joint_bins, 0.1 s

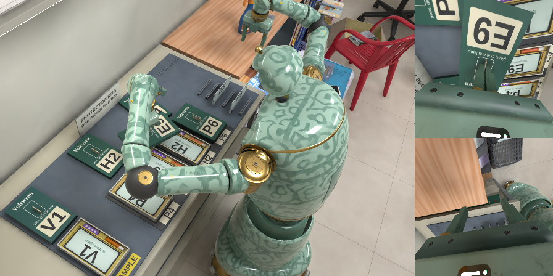R joints 151 81 -104 118 -128 144 -109, 421 -397 973, 0 0 -100, -100 -2 0, 75. L joints 118 49 -80 107 150 -132 -3, 521 236 932, 0 1 -100, -93 36 0, 1. Torso joints 146. Base. Camera 37 846 1898, 24 -58 -78, -86 -50 11

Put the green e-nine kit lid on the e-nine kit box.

128 128 128 128 128 128 128 173 125 130 131 132 129 126 117 1 128 128 128 128
